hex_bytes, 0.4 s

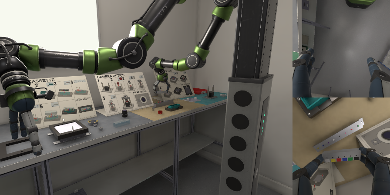R 122 263 1444, -6 100 7, -96 -4 -28, 85, tips 0 -51 146, 12 51 147, -12 51 147. L -322 214 447, 0 100 0, 75 0 -66, 126, tips 0 75 145, 12 -74 147, -12 -74 147. Base. Camera 379, 0 21 98, 100 1 0

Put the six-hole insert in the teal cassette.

95F75E7CE5945E4D87722800800800800800800800800800800800800800800800000800800800800800800800800800800800800
